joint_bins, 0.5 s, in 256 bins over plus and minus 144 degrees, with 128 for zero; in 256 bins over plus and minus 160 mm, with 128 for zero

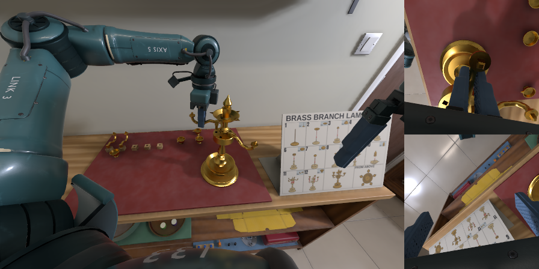R joints 139 43 -100 115 -48 97 -109, 320 -148 343, 0 0 -100, 0 100 0, 110. L joints 127 41 -116 98 -64 88 153, 457 208 244, 0 4 -100, 97 23 0, 9. Torso joints 346. Base. Head 26 37. Camera 107 38 488, 72 35 -60, 44 -90 0

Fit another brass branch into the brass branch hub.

128 128 128 128 128 128 128 255 127 128 128 129 127 127 129 0 128 128 128 128 128 128
